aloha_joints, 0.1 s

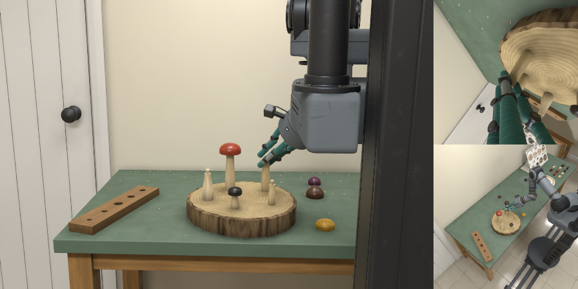R joints -72 89 69 126 -30 -69 94, 526 222 957, 58 49 -65, -49 -42 -76, 22. Torso joints 933. Base. Camera -705 279 1274, 97 6 -22, 6 -100 0
[-1.262, 1.552, 1.200, 2.191, -0.517, -1.197, 1.645, 0.17, 0.933, 0.000, 0.000, 0.000]

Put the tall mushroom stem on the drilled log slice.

[-1.262, 1.551, 1.200, 2.190, -0.517, -1.196, 1.646, 0.31, 0.933, 0.000, 0.000, 0.000]
